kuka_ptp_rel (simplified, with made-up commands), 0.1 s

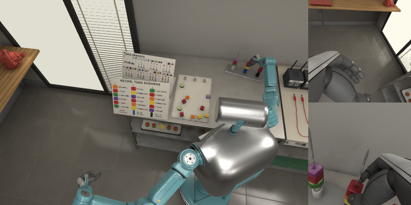R joints 35 48 14 61 39 -62 30, 547 -645 123, 36 27 -89, 61 -79 0, 13, tips 15 26 124, 15 63 126, 6 45 63. L joints 110 115 -68 70 102 -96 36, 218 684 340, 37 -64 -67, -52 -74 42, 36, tips 15 -21 125, 21 -72 126, 4 -72 125. Torso joints 353. Base. Camera -176 470 1433, 49 -19 -85, -45 -89 -6

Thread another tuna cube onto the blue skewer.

R: GRIP(0.0)
R: SET_thumb({thumb_x 0.0, thumb_y -6.4, thumb_z 1.6})
R: SET_index({index_x -1.0, index_y 6.0, index_z 2.0})
